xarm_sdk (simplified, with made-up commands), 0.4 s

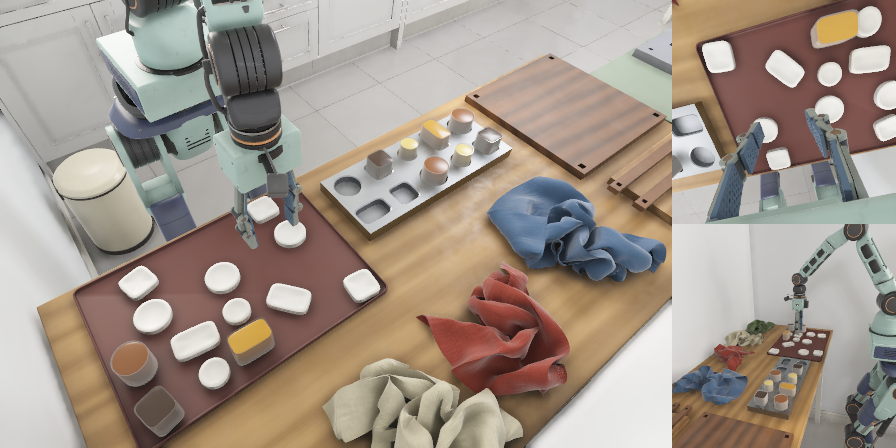R 474 -62 126, 0 0 -100, -1 -100 0, 63. Base. Camera 868 -256 669, -48 40 -78, 62 79 2
arm.set_servo_cartesian([473.8, -62.5, 125.7, -179.9, -0.1, -0.8])
arm.set_gripper_position(389)
base.move(0.0, 0.0, 0.0)

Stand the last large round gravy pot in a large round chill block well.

arm.set_servo_cartesian([486.4, -165.5, 125.0, -180.3, -0.1, -0.6])
